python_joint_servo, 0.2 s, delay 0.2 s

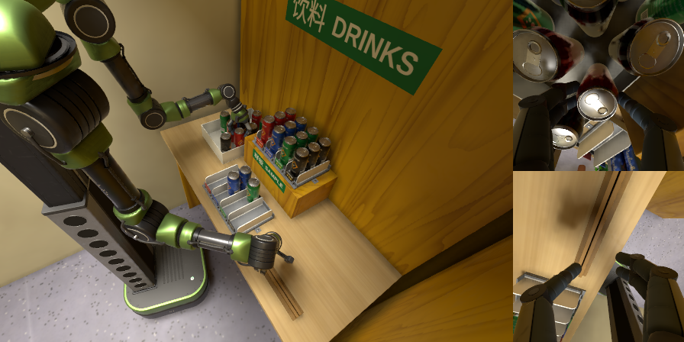R joints 31 3 94 38 -87 105, 474 -379 130, 0 -1 -100, -71 -70 1, 49, tips 0 -33 145, 12 32 146, -12 33 146. L joints 15 6 90 33 -73 123, 545 288 131, 0 0 -100, 79 -62 0, 51, tips 0 34 145, 12 -34 147, -12 -34 147. Torso joints 831. Base. Camera 293 -662 1010, 23 60 -77, 96 -29 6
right.servo_j([0.543, 0.048, 1.647, 0.669, -1.510, 1.838])
right.gripper.move(0.049)
right.move_thumb(0.000, -0.033, 0.145)
right.move_index(0.012, 0.032, 0.146)
right.move_middle(-0.012, 0.033, 0.146)
left.servo_j([0.265, 0.109, 1.576, 0.569, -1.271, 2.155])
left.gripper.move(0.051)
left.move_thumb(0.000, 0.034, 0.145)
left.move_index(0.012, -0.034, 0.147)
left.move_middle(-0.012, -0.034, 0.147)
torso.move(0.831)
base.move(0.000, 0.000, 0.000)

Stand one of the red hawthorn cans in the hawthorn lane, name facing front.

right.move_thumb(0.000, -0.034, 0.145)
right.move_index(0.012, 0.033, 0.146)
left.servo_j([0.265, 0.110, 1.636, 0.560, -1.323, 2.189])
left.gripper.move(0.034)
left.move_thumb(0.000, 0.013, 0.139)
left.move_index(0.012, -0.017, 0.143)
left.move_middle(-0.012, -0.016, 0.143)
